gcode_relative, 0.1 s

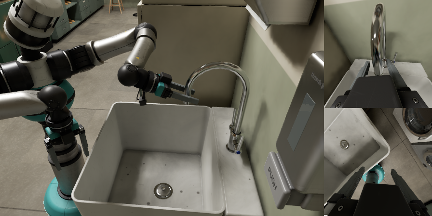R 374 -44 409, 0 0 -100, 0 -100 0, 80. L 496 358 539, 50 77 -40, 84 -55 0, 49. Camera 949 -153 971, -63 52 -58, 64 77 0

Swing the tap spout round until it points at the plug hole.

T2 G91 G1 X-6.5 Y-9.7 Z5.9 A0.0 B0.0 C-0.4 S63.3
